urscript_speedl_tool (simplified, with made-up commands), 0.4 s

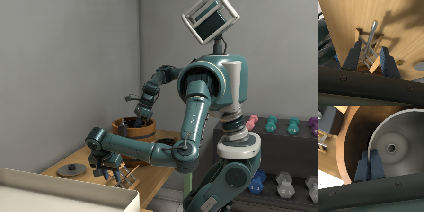R -113 470 1475, -35 93 -10, -27 0 96, 5. L -180 544 1147, 15 88 45, -94 -1 34, 36. Base. Camera 634, 0 23 97, 100 1 0

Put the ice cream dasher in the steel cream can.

right: speedl(in_tool([-0.001, 0.000, 0.001, 0.00, 0.01, 0.00]), a=5)
right: rq_move(201)
left: speedl(in_tool([0.048, -0.001, 0.088, 0.00, 0.00, 0.00]), a=5)
left: rq_move(171)
set_base([0.000, 0.000, 0.000])
